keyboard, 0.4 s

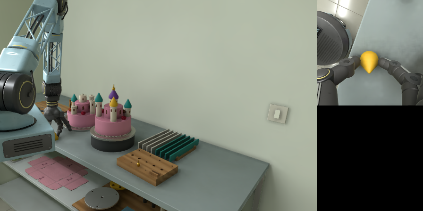R -552 633 1360, 0 100 0, 26 0 96, 35, tips 0 -32 175, 30 110 168, 0 26 177, -30 108 170. Base. Camera 658, 2 29 96, 100 -6 0

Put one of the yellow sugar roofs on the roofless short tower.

> d2 r58 w6 q2 x16
